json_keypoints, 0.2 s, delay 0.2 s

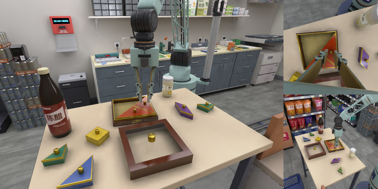R 665 -60 79, 0 0 -100, -37 93 0, 25. Base. Camera 1292 192 425, -83 -35 -44, -39 92 -1
{"arm": {"points": [665.1, -60.2, 198.8, 673.6, -81.1, 78.7, 656.7, -38.9, 78.8]}, "base": [0.0, 0.0, 0.000]}

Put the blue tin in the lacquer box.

{"arm": {"points": [713.3, -62.9, 224.7, 725.7, -92.2, 104.9, 702.4, -34.3, 104.5]}}
